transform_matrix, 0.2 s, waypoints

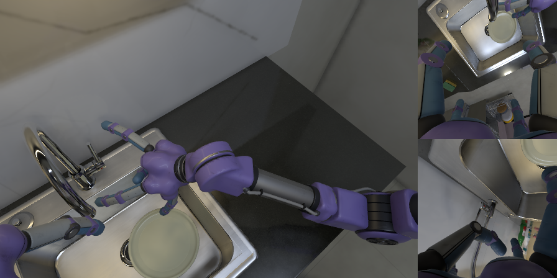R 740 -317 929, 78 -11 -62, 36 89 29, 56, tips 0 34 120, 137 0 162, 0 109 179, -137 0 163. L 736 -31 1161, 0 0 -100, -46 -89 0, 195, tips 0 110 179, 110 0 179, 0 -110 179, -110 0 179. Camera 512 -62 1565, 8 -52 -85, -99 -17 1
right matrix: -0.520 0.356 0.777 0.740 0.442 0.890 -0.112 -0.317 -0.731 0.285 -0.620 0.929; gripper: 0.056; thumb: 0.000 0.034 0.120; index: 0.137 0.000 0.162; middle: 0.000 0.109 0.179; ring: -0.137 0.000 0.163
left matrix: 0.888 -0.461 0.000 0.736 -0.461 -0.888 -0.001 -0.031 0.001 0.001 -1.000 1.161; gripper: 0.195; thumb: 0.000 0.110 0.179; index: 0.110 0.000 0.179; middle: 0.000 -0.110 0.179; ring: -0.110 0.000 0.179

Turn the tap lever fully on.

right matrix: -0.476 0.153 0.866 0.758 0.183 0.980 -0.073 -0.350 -0.860 0.124 -0.495 0.956; index: 0.137 0.000 0.163
left matrix: 0.888 -0.461 0.000 0.736 -0.461 -0.888 0.000 -0.032 0.000 0.000 -1.000 1.161
